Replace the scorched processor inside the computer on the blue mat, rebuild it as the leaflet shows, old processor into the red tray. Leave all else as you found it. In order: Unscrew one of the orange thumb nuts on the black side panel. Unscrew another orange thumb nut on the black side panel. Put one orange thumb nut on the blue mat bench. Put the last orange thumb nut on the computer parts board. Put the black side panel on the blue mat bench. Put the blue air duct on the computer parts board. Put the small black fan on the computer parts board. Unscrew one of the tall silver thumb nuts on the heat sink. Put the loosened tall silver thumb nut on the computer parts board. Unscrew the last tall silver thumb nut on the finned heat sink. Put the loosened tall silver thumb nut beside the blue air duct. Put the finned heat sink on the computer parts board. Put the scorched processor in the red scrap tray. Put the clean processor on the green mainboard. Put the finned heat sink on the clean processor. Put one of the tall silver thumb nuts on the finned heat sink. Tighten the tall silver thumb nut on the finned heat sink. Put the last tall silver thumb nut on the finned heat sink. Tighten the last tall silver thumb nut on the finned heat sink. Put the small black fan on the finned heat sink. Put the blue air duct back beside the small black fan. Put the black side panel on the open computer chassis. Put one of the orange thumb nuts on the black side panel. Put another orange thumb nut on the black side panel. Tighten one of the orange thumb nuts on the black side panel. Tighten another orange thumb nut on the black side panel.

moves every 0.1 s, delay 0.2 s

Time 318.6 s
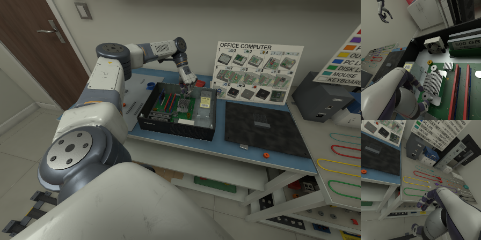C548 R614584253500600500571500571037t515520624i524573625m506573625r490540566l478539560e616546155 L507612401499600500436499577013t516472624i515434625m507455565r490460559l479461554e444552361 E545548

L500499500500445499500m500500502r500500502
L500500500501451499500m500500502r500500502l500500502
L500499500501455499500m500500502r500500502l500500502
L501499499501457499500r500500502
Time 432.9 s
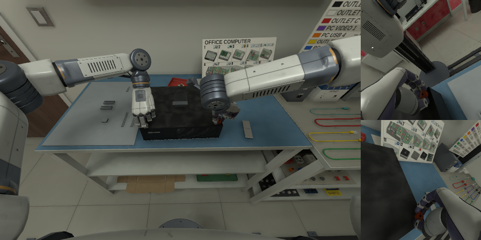C548 R539603345500600501576500565010t517533624i523556624m506560625r490543556l478541551e594524309 L464603341501600499489501599010t517466624i524439625m505445624r490457556l478458551e404546315 E501548

Rt500505499i500499500m500497499
Rt500499500i500501500m500501500
Rt500497500i500503500m500503500
Rt500496500i500505500m500505500
Rt500496500i500505500
Ri500503500m500503500
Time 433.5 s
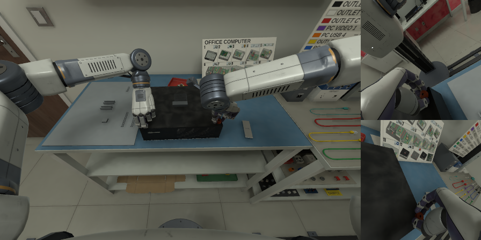C548 R539603345500600501576499565013t519532624i523557624m506561625r490543556l478541551e594524309 L464603341501600499489501599010t517466624i524439625m506444624r490457556l478458551e404546315 E501548

Rt499499500i500503500m500503500r500499501l500499501
Rr500499502
Rt498499500i500503501 Lt493486495m501499501
Rr500499502l501498502
Rl501498502
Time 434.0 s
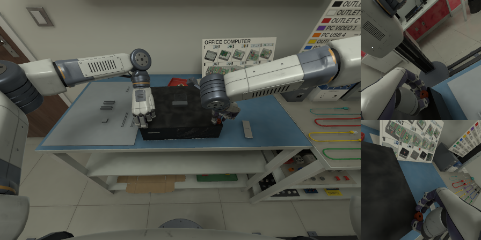C548 R539603345500600500576499565022t519528624i523563624m506567625r490542557l478541551e594525309 L464603341501600499489501599010t517467624i524439625m506444624r490457556l478458551e404546315 E501548

Rt498499500i500501500r500500502l501499505
Ri500501500r500500502 Lt501487496i499509497m500501500
Ri500502500m501500500r500497504 Lt503487496
Rr500497504l500500502
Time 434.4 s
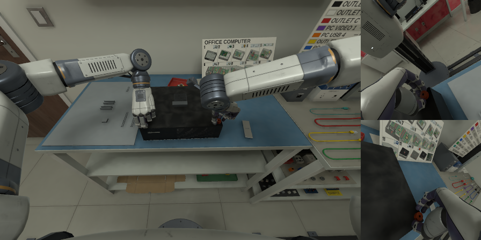C548 R539603345500600500576499565024t517527624i524565625m506567625r490542559l479539555e594525309 L464603341501600499490501599008t510465623i524439625m506445624r490457556l478458551e404546315 E501548

R499499499l500500502 Lt504487496
Rr500500502
Rl501500502
Rt499500500r500501501 Lt505486496m500499500
Rr500501501
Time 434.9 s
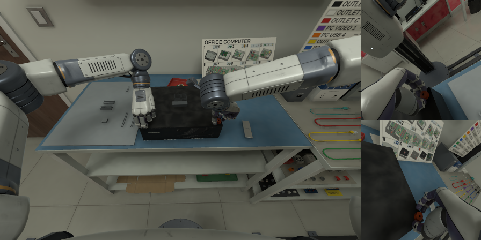C548 R539603345500600500576499565025t516527624i524567625m507567625r490539564l479539559e594525309 L464603341501600499490501599007t510465624i525440625m506445624r490457556l478458551e404546315 E501548

Rr500501501
Rr500501501 L499500499500500500500t506486496i498509497
hold
Rr500500501 L499500499
hold
Lt505489497i498507498
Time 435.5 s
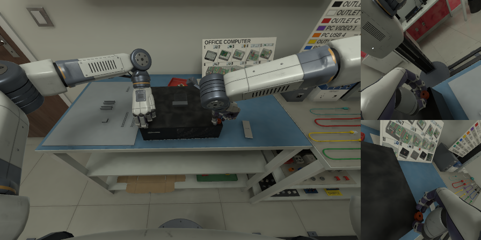C548 R539603345500600500576499565025t515527624i524567625m507567625r490540566l479539560e594525309 L464603341502600499490501599008t512465624i525440625m506445624r490457556l478458551e405546315 E501548

Lt502496499i499502499
Lt500501500i500499500m500499500
Lt500503500i500497500m500497500
Lt500505500i500495500m500494500
Lt502507500i500492500m500489501r500502504l501502502
Lt503507500i499496500m500491501r500501504l500501503
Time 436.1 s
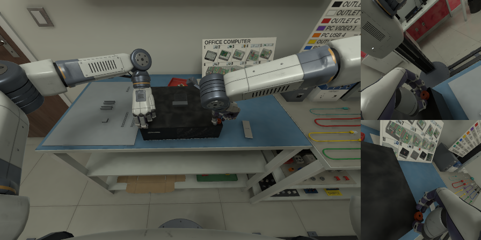C548 R539603345500600500576499565025t515527624i524567625m507567625r490540566l479539560e594525309 L464603341502600499490501599013t511468624i525438625m506443624r490457556l478458551e404546315 E501548

Lt503504500r500502507l501502506
Lt502501500r500500504
Lr500500504l500500503
Lr500500502l500500502
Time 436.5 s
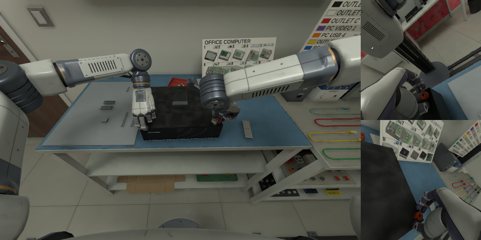C548 R539603345500600500576499565025t515527624i524567625m507567625r490540566l479539560e594525309 L464603341501600499490501599027t514475624i524432625m506433625r490459561l479460556e404546315 E501548

Lr500500502l500500502
R500499500 L500499500
R500493500 L499493500r500501501
R500485500 L498485500501500501500r500501501
R500471500 L498472500
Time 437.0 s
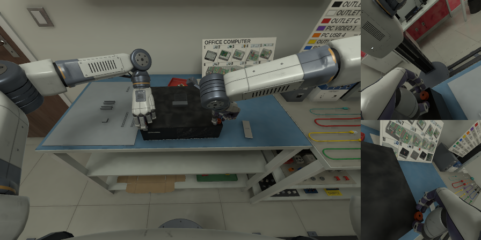C548 R539603345500600500576499565025t515527624i524567625m507567625r490540566l479539560e594525309 L464603341501600499490501599027t515474624i524433625m506433625r490459565l479461559e404546315 E501548

R500461500 L499462499e501480497
R500454500 L500455499e502479497
R500457500 L501457499e503480497
R500471500 L501471500e503489499
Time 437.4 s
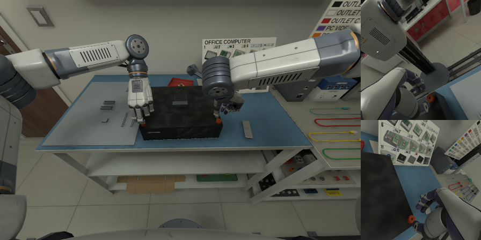C548 R539591345500600501576499565025t515527624i524567625m507567625r490540566l479539560e596520306 L463591341500600500490500599027t515474624i524433625m506433625r490460566l479460559e404542314 E501548

R500489500 Le501495499
hold
hold
hold
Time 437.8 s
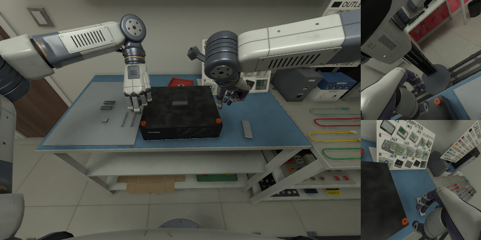C548 R539581345500600500576499565025t515527624i524567625m507567625r490540566l479539560e596515303 L464582341500600500490500599027t515474624i524433625m506433625r490460566l479460559e405537314 E501548

hold
hold
hold
hold
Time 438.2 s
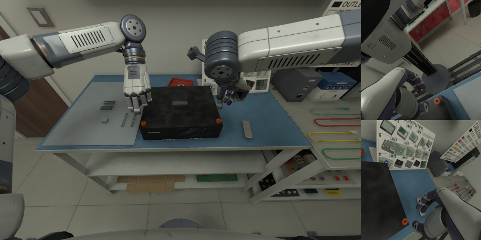C548 R539581345500600500576499565025t515527624i524567625m507567625r490540566l479539560e596515303 L464582341500600500490500599027t515474624i524433625m506433625r490460566l479460559e405536314 E501548

hold
hold
hold
hold
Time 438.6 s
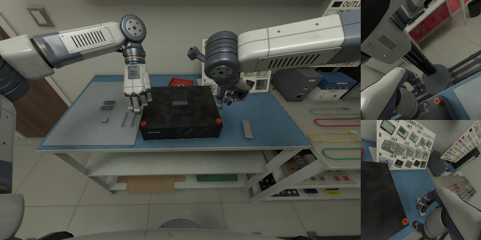C548 R539581345500600500576499565025t515527624i524567625m507567625r490540566l479539560e596515303 L464582341500600500490500599027t515474624i524433625m506433625r490460566l479460559e405536314 E501548

hold
hold
hold
hold
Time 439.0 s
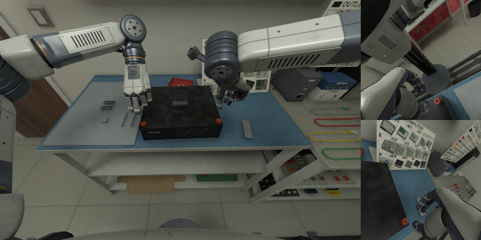C548 R539581345500600500576499565025t515527624i524567625m507567625r490540566l479539560e596515303 L464582341500600500490500599027t515474624i524433625m506433625r490460566l479460559e405536314 E501548

done
